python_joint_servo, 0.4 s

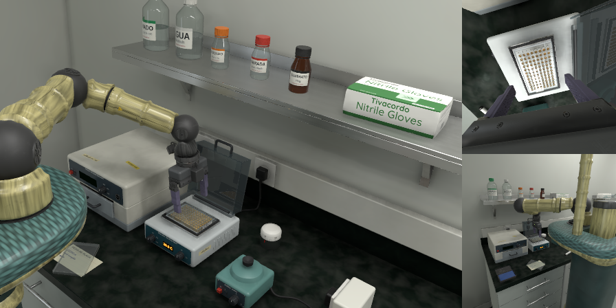R joints -45 91 -72 103 95 67 32, 556 -4 1058, 5 -8 -100, 100 -1 5, 100. Torso joints 981. Camera -288 -762 1796, 71 53 -46, 62 -78 6
arm.servo_j([-0.789, 1.586, -1.264, 1.802, 1.659, 1.176, 0.556])
arm.gripper.move(0.100)
torso.move(0.981)

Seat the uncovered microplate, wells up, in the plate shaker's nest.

arm.servo_j([-0.928, 1.470, -1.293, 2.282, 1.989, 1.213, 0.116])
torso.move(0.980)
